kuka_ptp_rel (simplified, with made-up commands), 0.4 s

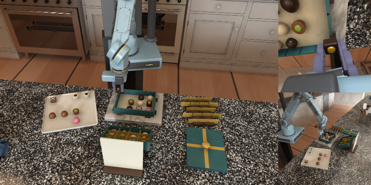R joints -5 33 -17 105 0 51 -21, 552 -69 86, 0 0 -100, -21 -98 0, 23. Torso joints 578. Base. Camera 1369 -103 761, -75 11 -65, 14 99 0

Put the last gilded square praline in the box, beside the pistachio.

PTP_REL {A1 -6.92, A2 0.75, A3 -0.52, A4 1.22, A5 1.66, A6 -1.92, A7 9.20}
GRIP(16.8)
